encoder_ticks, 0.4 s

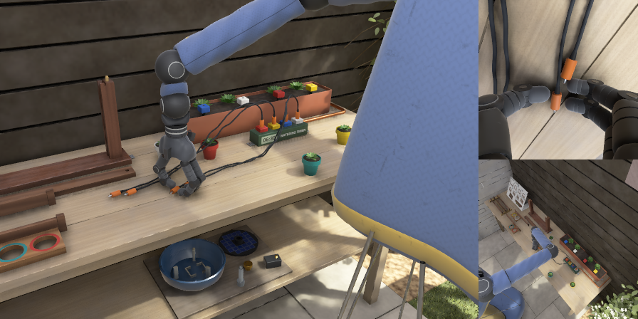R joints 80 22 -111 86 -64 -8 -39, 772 -72 2, 1 1 -100, -98 -21 -1, 22, tips 0 -24 159, 15 21 160, -15 21 160. Torso joints 813. Base. Camera -83 630 687, 59 -66 -47, -74 -67 2
2956,2303,785,3021,1323,1958,1606,22,0,-24,159,15,21,160,-15,21,160,813,0,0,2048

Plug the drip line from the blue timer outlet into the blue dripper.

2954,2305,783,3022,1326,1956,1604,8,0,-16,159,15,13,160,-15,14,160,812,0,0,2048
